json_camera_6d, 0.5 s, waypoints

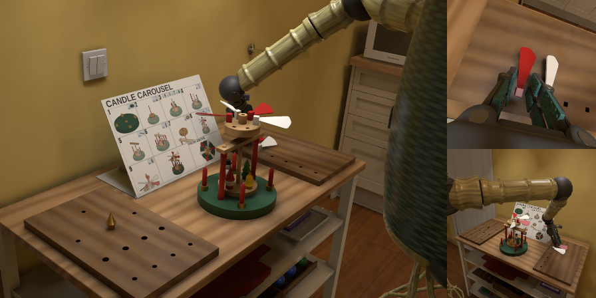R 89 -47 1803, 27 65 71, 77 30 -56, 28. Base. Camera 752, 6 -91 -41
{"arm": {"position": [0.089, -0.047, 1.803], "rotation": [0.576, -0.700, 0.421, 0.773, 0.299, -0.560], "gripper": 0.028}, "base": [0.000, 0.000, 0.000]}

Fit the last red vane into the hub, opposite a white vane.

{"arm": {"position": [0.089, -0.047, 1.803], "rotation": [0.576, -0.700, 0.422, 0.773, 0.299, -0.559], "gripper": 0.000}, "base": [0.000, 0.000, 0.000]}
